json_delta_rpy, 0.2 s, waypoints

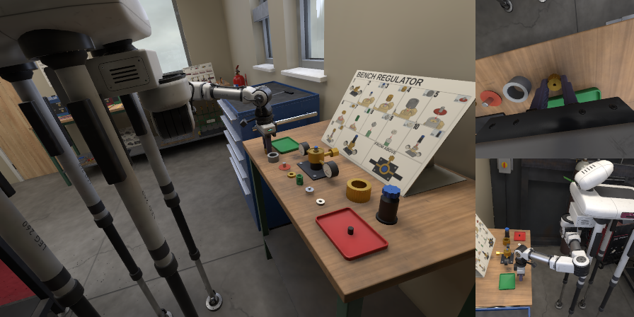R 557 178 868, 0 0 -100, 1 100 0, 24. Base. Camera 309 -633 1282, 12 88 -46, 96 -22 -17

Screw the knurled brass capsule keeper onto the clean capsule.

{"arm": {"position": {"x": 0.0, "y": 0.0, "z": 14.0}, "rotation": {"roll": 0.0, "pitch": -0.1, "yaw": 0.1}, "grip": 0.00}, "base": {"forward": -0.2, "left": 0.0, "turn_left": 0.0}}
